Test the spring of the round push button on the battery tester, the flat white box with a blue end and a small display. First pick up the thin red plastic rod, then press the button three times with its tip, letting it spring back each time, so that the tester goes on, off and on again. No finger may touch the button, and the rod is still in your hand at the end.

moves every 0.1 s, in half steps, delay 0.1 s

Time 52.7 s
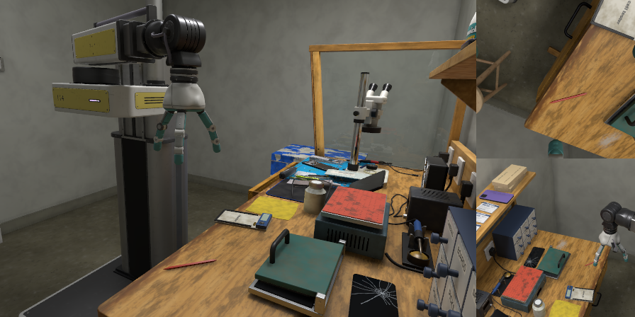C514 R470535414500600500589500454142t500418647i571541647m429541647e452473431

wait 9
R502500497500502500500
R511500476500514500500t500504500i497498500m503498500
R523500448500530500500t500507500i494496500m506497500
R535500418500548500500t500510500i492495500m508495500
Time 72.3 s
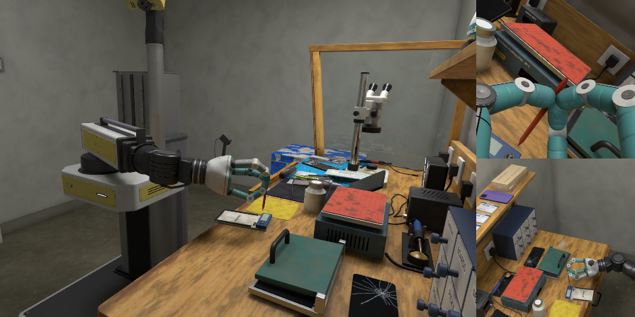C514 R519552416600509500500500400001t500491632i506506632m494505633e441546434

Ri491492492m509493491
Rt500509494i490492491m510492490
hold
Rt500510493i489491489m511491489
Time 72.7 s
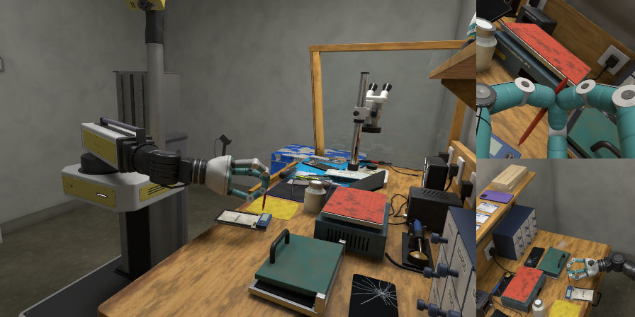C514 R519552416600509500500500400001t500491632i506506632m494505633e441546434

Ri488491489m512491488
Rt500511493
Rt500511492i488490488m512490487
Rt500512492i488490487
Rt500512491i487489486m513490486
Rt500513491m513489485
Ri487489485
Rt500514490m513489484
Ri487488484
Rt500515489i486488483m514488482
Ri486487483
Ri487488484m513488483
Rt500512492i490489487m510490487
Rt500509494i494491490m506491490
Rt500507496i497493494m503493494
Rt500504498i501495497m499495497
Rt500503499i503495498m498496498
hold
hold
Rt500504498i498495497m501495497
Rt500505498i496494497m503494497
Ri494494496m505494496
Rt500506497i493494495m506493495
Ri493493494m507493494
Rt500507496i493493494
Ri492493493m508492493
Rt500508495i491492492
Ri490492492m509491492
Rt500509495i489492491m510491491
Rt500509494i489491490m511491490
Rt500510493i488491489m512490489
Ri487491488m513490488
hold
Rt500511493i488490488m512489487
Ri487489487
Rt500512492i487489486m513489486
Rm513488485
Rt500513491i487488485m513488484
Ri487488484
Rt500514491m514487483
Rt500514490i486487483m514487482
Ri486487482
Rt500515489i486486481m514486481
Rm514486480
Rt500516489i486486480
Rm514486479
Rt500516488i485485479m514485479
Rt500517488m514485479
Ri485485478m515485478
Rt500517487m514485478
Ri486484478
hold
Rt500517488i487484479m513485479
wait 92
done
